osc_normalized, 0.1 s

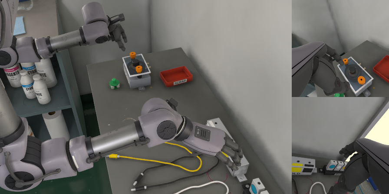R 494 -220 184, 30 -2 -95, 84 -47 27, 96, tips 15 -12 123, 26 105 124, 5 106 125, -16 106 122, -40 102 103. L 355 364 229, 32 -7 -94, -21 -98 0, 27, tips 15 -17 124, 23 -75 126, 5 -44 74, -11 -40 66, -27 -38 60. Base. Camera 207 -661 838, 16 73 -66, 97 -26 -5

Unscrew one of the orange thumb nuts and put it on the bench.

[0.000, 0.000, 0.000, 0.000, 0.000, 0.000, -1.00, 0.000, 0.000, 0.000, 0.000, 0.000, 0.000, 0.000, 0.000, 0.000, 0.000, 0.000, 0.000, 0.000, 0.000, 0.000, 0.010, -0.001, -0.008, 0.006, 0.021, -0.181, 0.43, 0.000, 0.000, 0.000, 0.000, 0.000, 0.000, 0.000, 0.000, 0.000, 0.000, 0.000, 0.000, 0.000, 0.000, 0.000, 0.000, 0.000, 0.000]
